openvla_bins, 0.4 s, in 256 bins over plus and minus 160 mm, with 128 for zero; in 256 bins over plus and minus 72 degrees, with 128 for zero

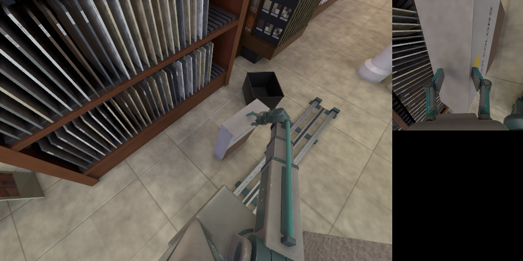R 364 -74 1020, -35 0 93, 50 84 19, 60. Base. Camera 1421, 0 -48 -88

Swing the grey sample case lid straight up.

127 114 105 128 128 128 159 128 128 128
